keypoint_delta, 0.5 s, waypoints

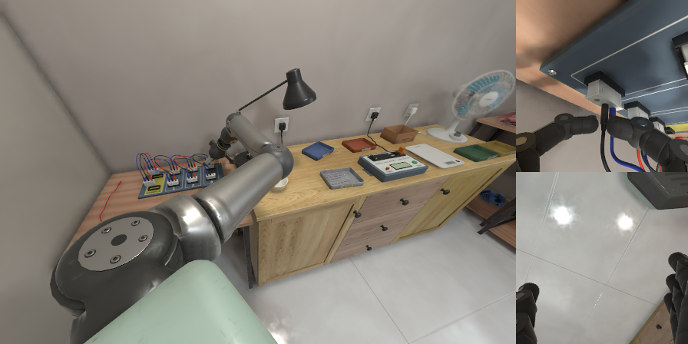R 481 557 -187, 0 100 0, -71 0 71, 126, tips 0 -75 145, 23 74 147, 0 74 147, -23 74 147. L -247 504 726, -56 78 28, -44 1 -90, 7, tips 0 13 129, 23 -96 134, 0 -11 130, -23 -96 134. Base. Head 45 38. Camera 552, 0 62 79, 100 0 0

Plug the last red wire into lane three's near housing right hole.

R500500500501501499501501499 L509419482516518465497506486t500503500i500493495m500494500r500493495 B500500500
